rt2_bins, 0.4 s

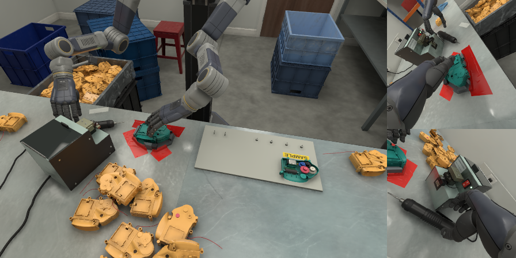R 575 -308 68, 16 5 -99, 88 45 16, 54, tips 15 13 124, 21 81 125, 4 82 125, -12 83 122, -27 84 109. L 549 30 60, 1 -5 -100, -18 98 -5, 14, tips 57 -97 83, 28 -134 106, 5 -118 124, -17 -121 115, -41 -109 97. Base. Camera 1067 217 611, -69 -15 -71, -22 98 0

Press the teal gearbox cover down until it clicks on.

0 128 128 128 128 128 128 111 128 128 128 128 128 128 128 128 128 128 128 128 128 128 128 128 128 128 128 128 128 255 112 135 131 128 142 135 128 153 83 132 166 81 141 173 92 128 128 128
